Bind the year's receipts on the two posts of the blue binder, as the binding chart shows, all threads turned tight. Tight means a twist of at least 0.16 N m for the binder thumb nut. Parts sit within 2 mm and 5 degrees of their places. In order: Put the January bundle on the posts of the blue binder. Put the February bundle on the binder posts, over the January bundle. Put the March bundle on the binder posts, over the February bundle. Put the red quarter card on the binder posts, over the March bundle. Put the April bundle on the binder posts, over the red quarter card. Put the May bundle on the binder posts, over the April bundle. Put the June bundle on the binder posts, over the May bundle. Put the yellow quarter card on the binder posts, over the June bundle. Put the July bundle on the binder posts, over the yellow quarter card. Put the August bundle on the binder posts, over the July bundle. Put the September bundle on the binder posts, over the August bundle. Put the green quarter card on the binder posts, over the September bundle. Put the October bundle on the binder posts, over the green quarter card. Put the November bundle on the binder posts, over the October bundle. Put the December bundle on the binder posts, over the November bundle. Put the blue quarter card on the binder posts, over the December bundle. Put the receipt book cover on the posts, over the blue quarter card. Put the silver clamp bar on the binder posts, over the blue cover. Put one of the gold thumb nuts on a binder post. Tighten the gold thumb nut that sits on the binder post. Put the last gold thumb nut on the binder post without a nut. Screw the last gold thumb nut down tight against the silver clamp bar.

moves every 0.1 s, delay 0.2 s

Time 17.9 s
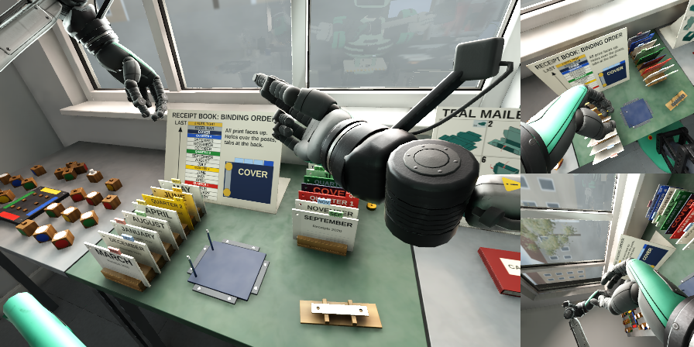C534 R503520331426458553531549582020t515529624i524564625m506565625r490540566l479539560e599521242 L441536367522580443466452419014t515468624i524439625m506438625r490460566l479461560e403520301 E530524

hold
L499500500
hold
hold
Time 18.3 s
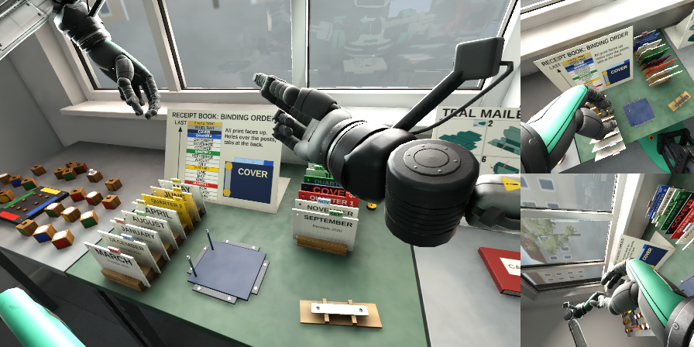C534 R503520331426458553531549582020t515529624i524564625m506565625r490540566l479539560e599521242 L438535368523580444469451418014t515468624i524439625m506438625r490460566l479461560e403519301 E530524

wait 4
L500499500
hold
hold
L492509495504500500500
L483520490508500500500
L475530487511501499500
L472534485513502498500
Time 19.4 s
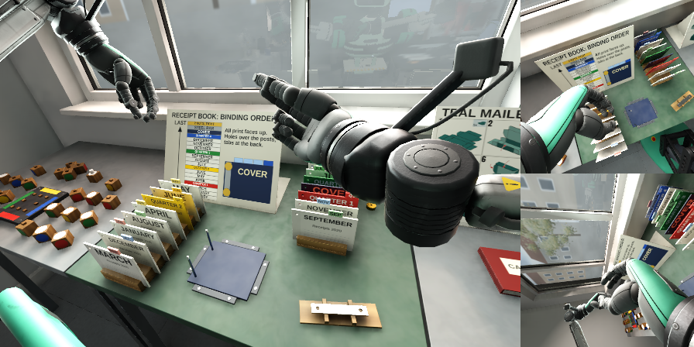C534 R503520331426458553531549582020t515529624i524564625m506565625r490540566l479539560e598521242 L436538367522582447469455416014t515468624i524438625m506438625r490460566l479461560e401520299 E530524

L470536484513502498500
L470535484514501499500
L470536485514501499500
L470536484513502499500
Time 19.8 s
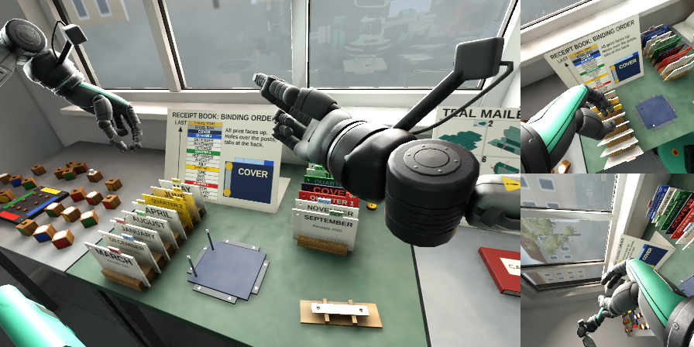C534 R503520331426458553531549582020t515529624i524564625m506565625r490540566l479539560e599521242 L424553361523590463467472410014t515468624i524438625m506438625r490460566l479461560e388538287 E530524

L470536484513502499500
L471537485513501499500
L478541488510501499500
L485543492507501500500e504527472
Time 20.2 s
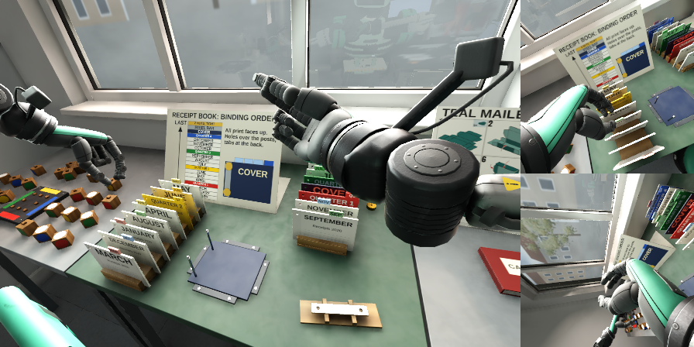C534 R503520331426458553531549582020t515529624i524564625m506565625r490540566l479539560e599521242 L411568356524595483466492407014t515468624i524438625m506438625r490460566l479461560e383557271 E530524

L493538496
L498529498501500500500
L500516499
hold
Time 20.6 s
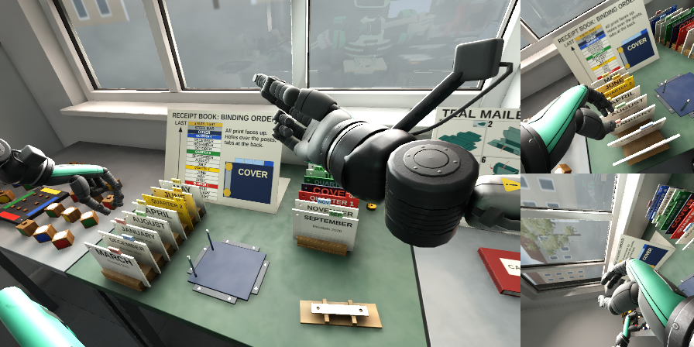C534 R503520331426458553531549582020t515529624i524564625m506565625r490540566l479539560e599521242 L405583353524597491465500406014t515468624i524438625m506438625r490460566l479461560e384568259 E530524

hold
hold
L499508501
L499516501500499500500
L499517500e503507496
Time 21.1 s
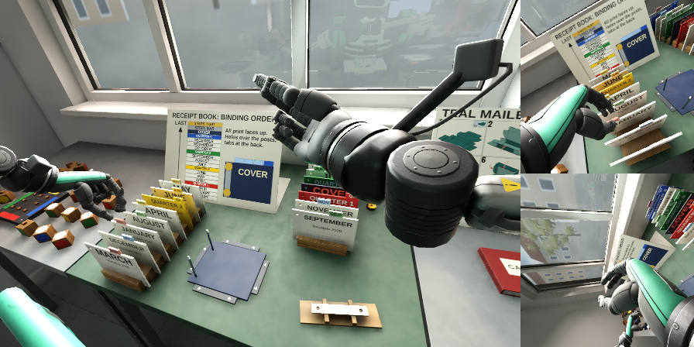C534 R503520331426458553531549582020t515529624i524564625m506565625r490540566l479539560e599521242 L405588353524597491465500406014t515468624i524438625m506438625r490460566l479461560e384569257 E530524

L500514500
L502511500
L502509499t500498500i500503500m500503500
L502505499t500496500i500505500m500505500
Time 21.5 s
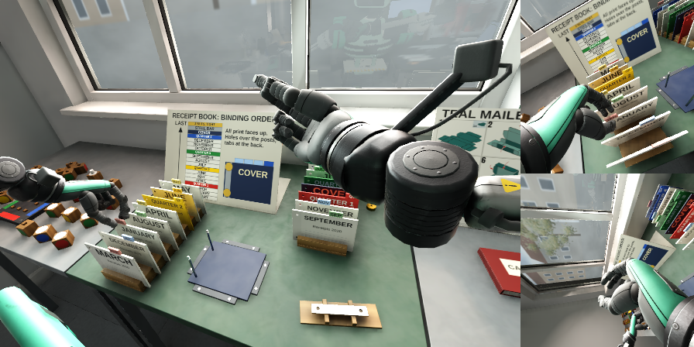C534 R503520331426458553531549582020t515529624i524564625m506565625r490540566l479539560e599521242 L405594353524597491466500406014t515468624i524438625m506438625r490460566l479461560e385571256 E530524

L501503499t500496500i500505500m500505500
Lt500496500i500505500m500505500
L500500500t500496500i500505500m500505500
Lt500496500i500506500m500505500
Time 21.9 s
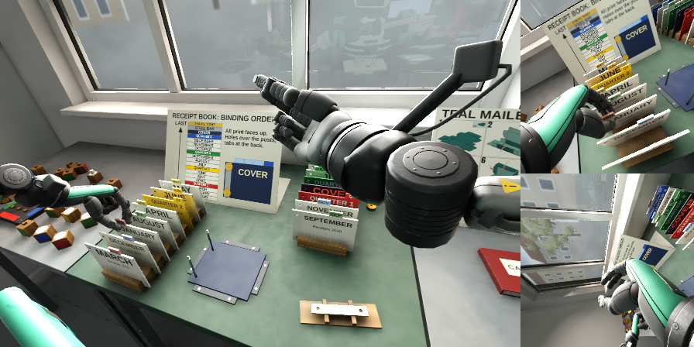C534 R503520331426458553531549582020t515529624i524564625m506565625r490540566l479539560e599521242 L405597353524597491466500406008t515465624i524442626m506442626r490460566l479461560e385572255 E530524

L500498500t500500499i499501499m500501499
L500489500t501491497i498504498m500504498r500500499l500500499
R500497500 L500479500t502482492i498507496m500507495r500500497l500500497
R500486500 L500470500t502477491i498510496m499509495e498495506
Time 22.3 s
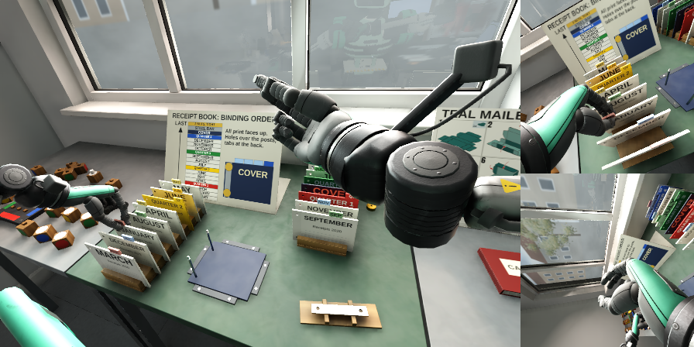C534 R503520331426458553531549582020t515529624i524564625m506565625r490540566l479539560e599521242 L405597353524597491466500406002t515463625i524447626m506446626r490460566l479461560e385571255 E530524

R499477500 L500464500t502479491m499509495r500500497l501500497e498494509
R495491502 L500456500i497510496r500500497l501499497e497489512
R490514505 L500451500e497486515
R488535507499500501500 L502449501499499499500r500500497l500500498
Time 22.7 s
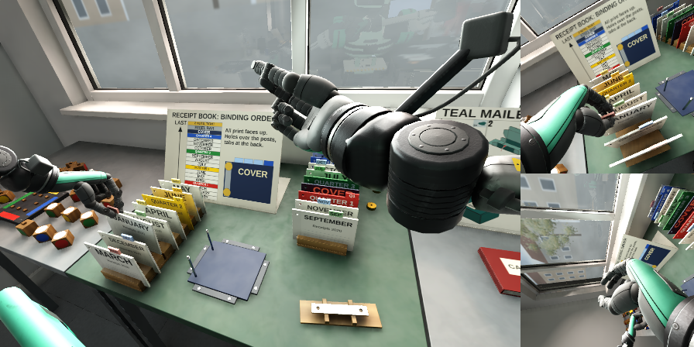C534 R503515331426458553531549582020t515529624i524564625m506565625r490540566l479539560e598518241 L405585353524597491466500406000t515460623i524447625m506447625r490460563l479461557e384569258 E530524

R487545507 L507452503497499499500i498511495r500500497l500500498
R487548506 L522463507492499500500
R488548506 L537477510487499500500r500499498l500499498
R488548506 L546488513485499499500
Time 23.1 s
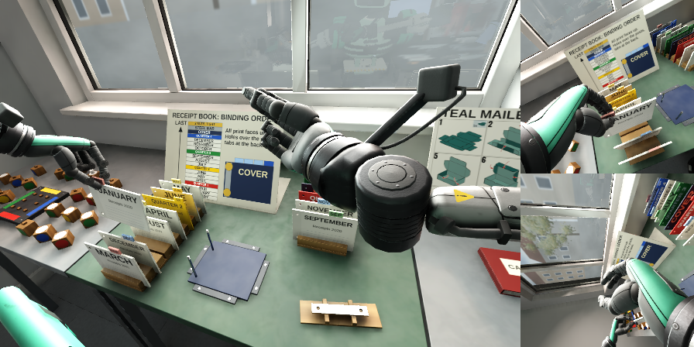C534 R499524333426458553531549581020t515529624i524564625m506565625r490540566l479539560e595526247 L406567353525596491467500406000t515460623i523446625m506447625r490460560l479460554e383561265 E530524

R488548506499500501500 L548494513484498499500
R487548506 L549496514483498499500i497510496m499510495r500499499l500499499
R488548506 L548497513483498499500
R488548506 L548497513484498499500
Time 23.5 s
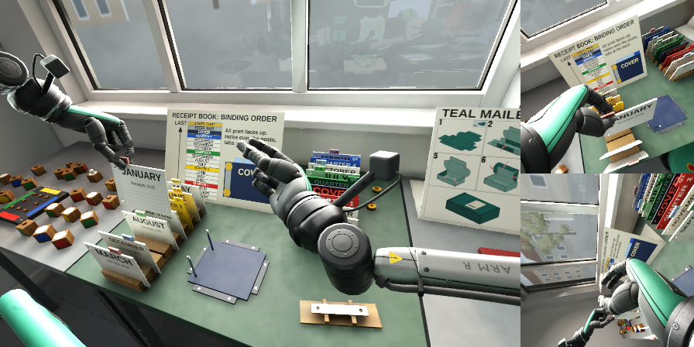C534 R493548336426458553530550581020t515529624i524564625m506565625r490540566l479539560e590541253 L424558358526592470468479408000t515460623i524447625m506447625r490459558l479459552e384547278 E530524

R488546505 L547497513484497499500t502481492r499499499
R490538504 L540497511487498499500
R493528503499500500500 L529498508491499499500e520481519
R496515501 L515499504495499499500e511488509
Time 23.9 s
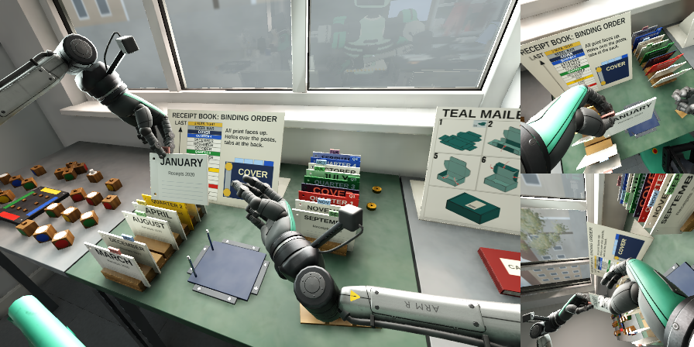C534 R487568339426458553530550581020t515529624i524564625m506565625r490540566l479539560e583556255 L445557363528581449470457415000t515460623i524446625m506447625r490458557l478458551e393533293 E530524

R498505500
R500500500500500500500 L500499499
hold
hold
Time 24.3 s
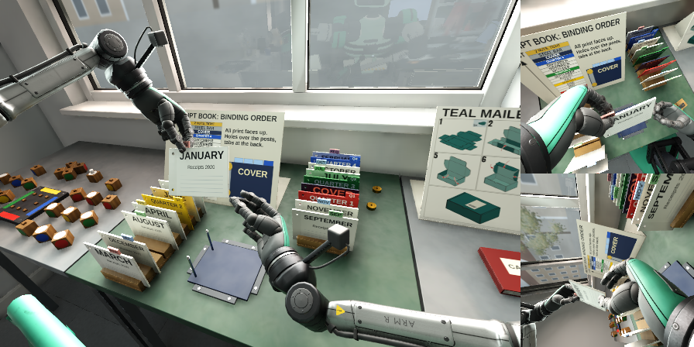C534 R485576340426458553530551581020t515529624i524564625m506565625r490540566l479539560e579561255 L454556365530575441470449419000t515460623i524446625m506447625r490458556l478458551e398527298 E530524

hold
hold
hold
R501499500
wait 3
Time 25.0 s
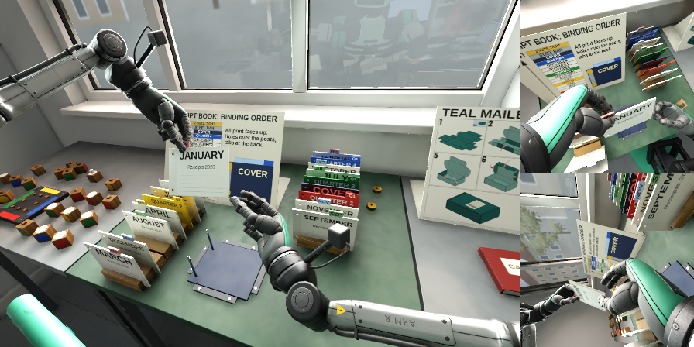C534 R485576340426458553530551581020t515529624i524564625m506565625r490540566l479539560e580560255 L454556365530576442470449419000t515460623i524446625m506447625r490458556l478458551e398527298 E530524

R493501503499502505500
R486502506499504509500
R482500508499504509500t501505499i499498499m500498499r500500499l500500499
R483497510499503506500t500502500i500498500m500498500r499500500l501500500
R486493510499502503500t500503500i500498500r500500499l500500499e482511502
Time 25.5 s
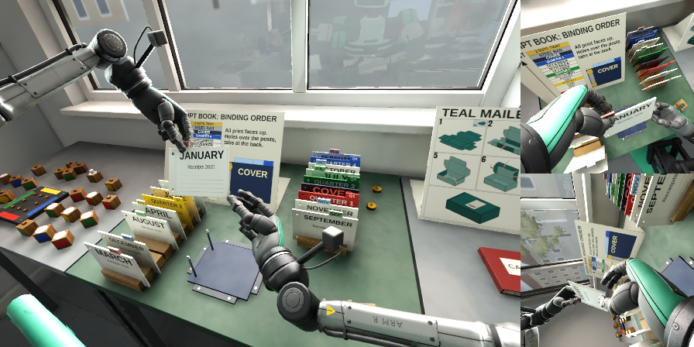C534 R484576341429455555529553580020t515529624i524564625m506565625r490540566l479539560e575564256 L454556365530576442470449419000t515460623i524446625m506447625r490458556l478458551e398527298 E530524

R489492509t501508498i500496499m500496499r500500498l500500498e486513498
R494494506t500503500i500497500m500496500r501500500l500500501e491511497
R497497503t500502500i500496500m500496500r500500501l500500501e495508498
R499499501t499500501m500497501
